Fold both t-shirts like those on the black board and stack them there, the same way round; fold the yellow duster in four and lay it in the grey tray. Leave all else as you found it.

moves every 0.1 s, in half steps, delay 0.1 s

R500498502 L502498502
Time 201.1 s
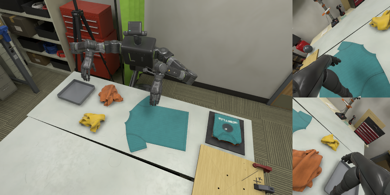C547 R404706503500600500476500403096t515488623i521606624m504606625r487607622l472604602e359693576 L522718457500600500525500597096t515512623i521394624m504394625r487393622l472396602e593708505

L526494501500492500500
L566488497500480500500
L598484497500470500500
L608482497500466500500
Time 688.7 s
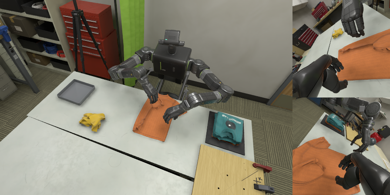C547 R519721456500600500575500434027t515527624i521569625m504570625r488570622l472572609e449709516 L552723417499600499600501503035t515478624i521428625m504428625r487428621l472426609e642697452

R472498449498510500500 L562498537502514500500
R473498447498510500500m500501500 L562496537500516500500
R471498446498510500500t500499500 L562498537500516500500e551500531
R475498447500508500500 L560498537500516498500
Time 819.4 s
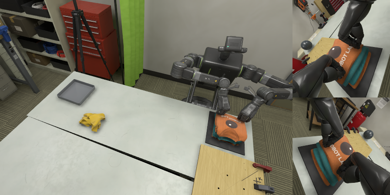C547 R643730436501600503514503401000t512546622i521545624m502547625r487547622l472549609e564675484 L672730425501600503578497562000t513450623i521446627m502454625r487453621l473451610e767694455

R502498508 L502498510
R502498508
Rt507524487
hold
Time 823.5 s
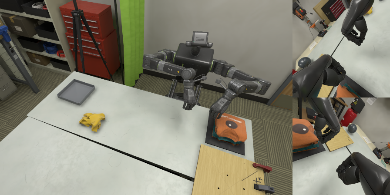C547 R576706428501600503514503401000t513543622i522550626m504550625r487551622l472552609e514669499 L610706415501600503578497562000t514456623i522448626m504451625r487449621l473447610e698684459

B506424500
B506422499
B505424499
B506424500
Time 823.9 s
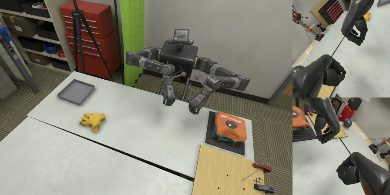C547 R545706436501600503514503401000t513543622i522550626m504550625r487551622l472552609e484669507 L579706423501600503579497562000t514456623i522448626m504451625r487449621l473447610e668684467

B506426500
B505430500
B505434499
B505436500
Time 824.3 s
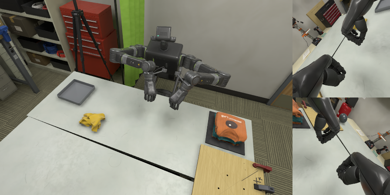C547 R517706444501600503514503401000t513543622i522550626m504550625r487551622l472552609e455669515 L550706431501600503579497562000t514456623i522448626m504451625r487449621l473447610e639684475

B505441500
B504447500
B503453500
B503459500
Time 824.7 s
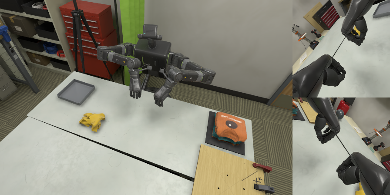C547 R494706450501600503514503401000t513543622i522550626m504550625r487551622l472552609e431669522 L527706437502600503579497562000t514456623i522448626m504451625r487449621l473447610e615684481

B502466500
B502473500
B501481500
Rm499500500 B501488500
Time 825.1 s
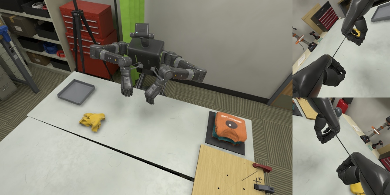C547 R481706454501600503514503401000t513543622i522550626m504550625r487551622l472552609e417669526 L515706441502600503579497562000t514456623i522448626m504451625r487449621l473447610e601684485

hold
hold
Rm501500500
hold
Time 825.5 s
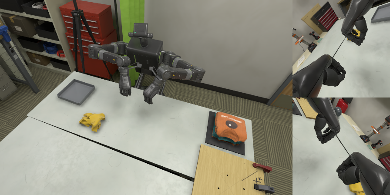C547 R479706454501600503514503401000t513543622i522550626m503550625r487551622l472552609e414669527 L513706441501600503579497562000t514456623i522448626m504451625r487449621l473447610e598684486

Rm501499500
hold
hold
hold
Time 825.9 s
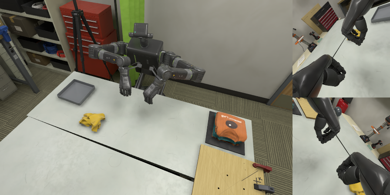C547 R479706454501600503514503401000t513543622i522550626m504550626r487551622l472552609e414669527 L513706441501600503579497562000t514456623i522448626m504451625r487449621l473447610e598684486

R473504489t500499500i501501500m500500499l500501500
R445510475t500493501i502507502m499507501r500507501l499507501
R424514466t500481502i501517503m499518501r500517501l498516501
R426514466t500476501i501524501m500521500r500522501l500518500
R426512466t501482500i499520500r500515499l501516499
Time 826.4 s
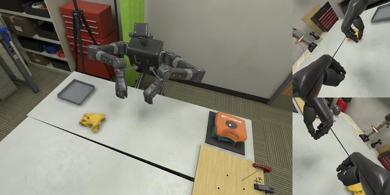C547 R471708450501600503514503401006t513535623i523556627m503557626r487558623l471560610e410672528 L513706441501600503579497562000t514456623i522448626m504451625r487449621l473447610e598684486

R429514468i499513498m501510499r500508499l501510499
R427514468t501497500i499506498r500504499l501506499
R428514466e488516503
R426512466i499500499
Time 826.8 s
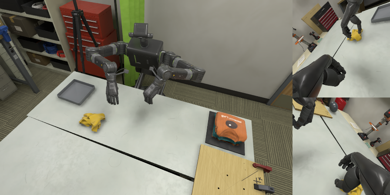C547 R457711444501600503514503401042t514518623i522575627m504575625r487574622l472576609e406676529 L513706441501600503579497562000t514456623i522448626m504451625r487449621l473447610e598684486

R428512466t501501501 Lt500497499
R429514468
R429516468
R437518473502504500500
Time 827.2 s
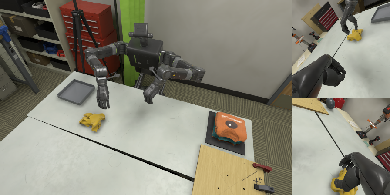C547 R443714437501600503514503401042t515518624i521575626m504575625r487575622l472577609e404680529 L513706441501600503579497562000t514456623i522448626m504450625r487449621l473447610e598684486

R449522477506506500500
R459524480508508502500
R459526480508510502500
R457526480508510502500
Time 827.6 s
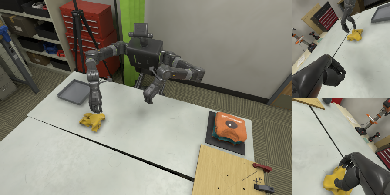C547 R432719432501600507511507401042t515518625i521575626m504575625r487576622l472577609e406683527 L513706441501600503579497562000t514456623i522448626m504450625r487449621l473447610e598684486

R457526480508510502500
R459524480508508502500
R459526482506508502500
R463522484506508502500
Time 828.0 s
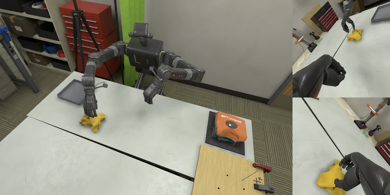C547 R424724427500599513505513401042t515518625i521575626m504575625r487576622l472577609e413685522 L513706441501600503579497562000t514456623i522448626m504450625r487449621l473447610e598684486

R467518484506508502500
R474514491504506502500
R486510499
hold
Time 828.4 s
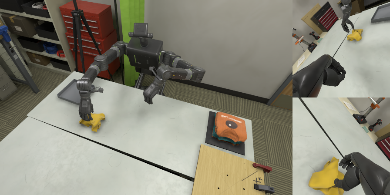C547 R417728424501599517500517401042t515518625i521575626m504575625r487576622l472577609e426687516 L513706441501600503579497562000t514456623i522448626m504450625r487449621l473447610e598684486

R498498506500500500500
R500498506
hold
hold
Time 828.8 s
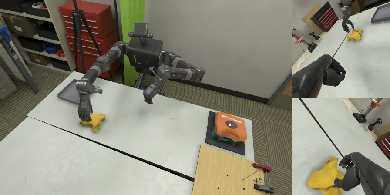C547 R416729424500598517499517402042t515518625i521575626m504575625r487576622l472577609e430687515 L513706441501600503579497562000t514456623i522448626m504450625r487449621l473447610e598684486

hold
hold
R502508504496500500500
R504516504490500500500
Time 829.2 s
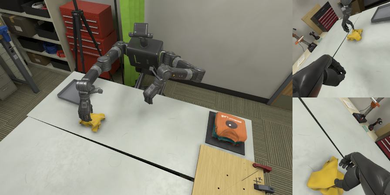C547 R416729423500599517499517401042t515518625i521575626m504575625r487576622l472577609e430687515 L513706441501600503579497562000t514456623i522448626m504450625r487449621l473447610e598684486

R504526506486500499500 Lt500498499
R506526504484500499500
R510526502488500499500e463514516
R508520502
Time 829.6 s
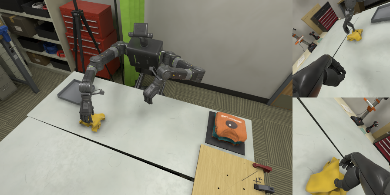C547 R417734423500600508499508400042t515518625i521575626m504575625r487576622l472577609e414691521 L513706441501600503579497562000t514456623i522448626m504451625r487449621l473447610e598684486

R502516502
R500514504
R498516504
R500514504
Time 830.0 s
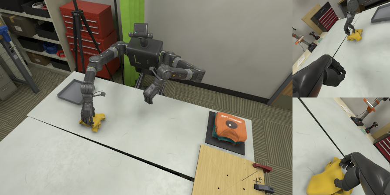C547 R418738423500600507499507400042t515518625i521575626m504575625r487576622l472577609e411692522 L513706441501600503579497562000t514456623i522448626m504451625r487449621l473447610e598684486

R500512504
hold
hold
hold
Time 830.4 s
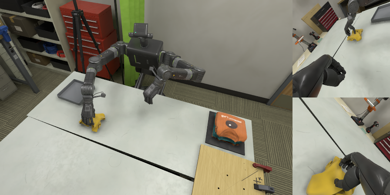C547 R418740423500600507499507400042t515518625i521575626m504575625r487576622l472577609e411693522 L513706441501600503579497562000t514456623i522448626m504451625r487449621l473447610e598684486

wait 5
Rt500501500i500499500r500499500l500499500
Rt500507500i500493500m500494500r500494500l500494500
R500498500t500511500i500489500m500489500r500489500
Rt501512498i499494499m500497499r500494500l500495500
R502498498t502523493i499488497m500494498r500494500l500493500 Lt500497500
R500498500t503530488i499484495m500492497r500495500l500492500
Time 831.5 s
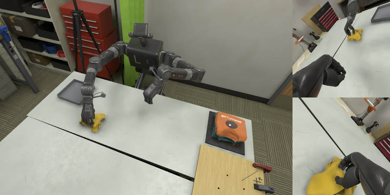C547 R418740422500600507499507400024t515528624i521566625m504568625r487567622l472572609e412694522 L513706441501600503579497562000t514456623i522448626m504451625r487449621l473447610e598684486

R500498500t502523491 Li499503499
R498498500t501511496m500494499r500497500 Lt500497499
R500498498t499480508i501507503m500503503r500502500l500502500
R500498500t499480507
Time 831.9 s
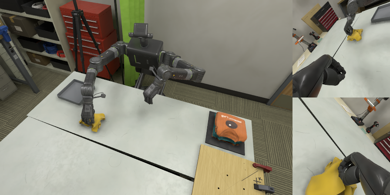C547 R418740422500600507499507400000t516550617i520558623m504560622r487562622l472564609e413694521 L513706441501600503579497562000t514456623i522448626m504450625r487449621l473447610e598684486

Lt500498499
Ri500502500
R500498504t500499500i500499500m500499500r500499500l500499500
R500498506t500495500i500504500m500505500r500505500l500505500
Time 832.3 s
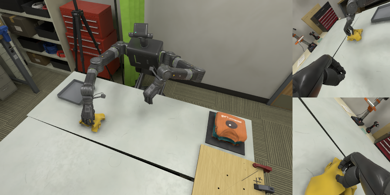C547 R418741421500600507499507400019t515530624i521564626m504564625r487565622l472567609e414694520 L513706441501600503579497562000t514456623i522448626m504450625r487449621l473447610e598684486

R500498508t500491500i500508500m500509500r500509500l500508500
R500496510r500508500 Li500502500
R502496510
R500496510m500501500
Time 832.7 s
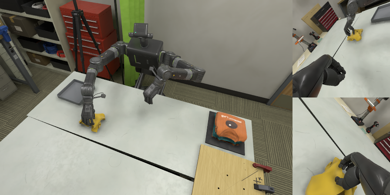C547 R418741422500600507499507400033t515523624i521570625m504571625r487572622l472573609e413694521 L513706441501600503579497562000t514456623i522448626m504450625r487449621l473447610e598684486

R500498510i500501500 Li500503499
R498496510
R500496510
R500498508
